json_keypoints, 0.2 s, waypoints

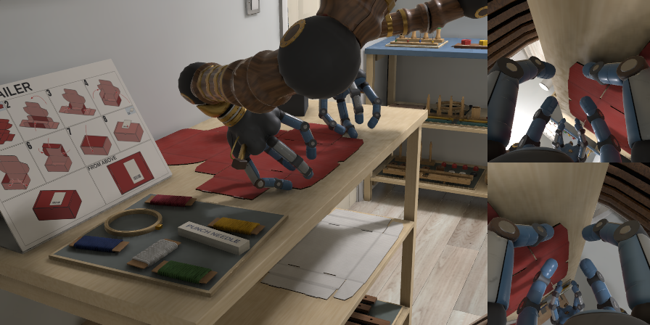R 444 -175 45, -50 49 -71, -40 60 69, 62, tips 0 -42 179, 39 0 179, 0 39 179, -39 0 179. L 444 171 43, -49 -49 -71, 40 60 -69, 60, tips 0 41 179, 39 0 179, 0 -39 179, -39 0 179. Base. Camera -83 1254 485, 49 -81 -33, -86 -51 -5
{"right": {"points": [503.5, -234.5, 130.3, 460.1, -200.0, 16.3, 427.5, -150.6, 73.2], "thumb": [0.0, -42.5, 179.1], "index": [39.3, 0.0, 178.9], "middle": [0.0, 39.3, 178.9], "ring": [-39.3, 0.0, 178.9]}, "left": {"points": [503.8, 230.7, 129.1, 460.4, 195.6, 15.4, 428.4, 147.2, 71.1], "thumb": [0.0, 40.7, 179.0], "index": [39.4, 0.0, 178.6], "middle": [0.0, -39.4, 178.6], "ring": [-39.3, 0.0, 178.6]}, "base": [0.0, 0.0, 0.000]}

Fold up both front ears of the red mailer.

{"right": {"points": [503.3, -230.9, 132.2, 459.5, -194.9, 19.0, 427.5, -147.0, 75.3], "thumb": [0.0, -40.9, 178.6], "index": [39.6, 0.0, 179.1], "middle": [0.0, 39.6, 179.1], "ring": [-39.6, 0.0, 179.1]}, "left": {"points": [503.3, 227.2, 131.9, 460.0, 191.3, 18.3, 427.5, 142.9, 75.1], "thumb": [0.0, 41.4, 179.5], "index": [39.7, 0.0, 178.7], "middle": [0.0, -39.6, 178.7], "ring": [-39.6, 0.0, 178.7]}, "base": [0.2, -0.1, 0.000]}
